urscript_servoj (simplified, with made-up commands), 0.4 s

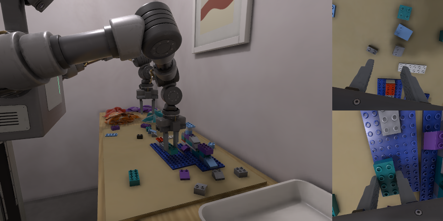R joints 107 11 -122 94 -61 15 -106, 541 -120 71, 0 0 -100, 99 13 0, 30. L joints 116 22 -117 104 -69 20 74, 520 181 155, -1 0 -100, 100 -9 -1, 50. Torso joints 658. Base. Camera 301 -756 361, 32 92 -20, 94 -33 -1
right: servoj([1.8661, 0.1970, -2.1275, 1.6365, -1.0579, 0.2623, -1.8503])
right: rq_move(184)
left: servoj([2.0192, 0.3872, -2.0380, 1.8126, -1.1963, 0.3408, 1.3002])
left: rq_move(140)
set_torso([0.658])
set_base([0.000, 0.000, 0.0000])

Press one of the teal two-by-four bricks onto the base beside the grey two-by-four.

right: servoj([1.7998, 0.0939, -2.1315, 1.4867, -1.0480, 0.2675, -1.8275])
right: rq_move(254)
left: servoj([2.0450, 0.3729, -2.1141, 1.8681, -1.1044, 0.3237, 0.6572])
set_base([0.000, 0.000, -0.0002])
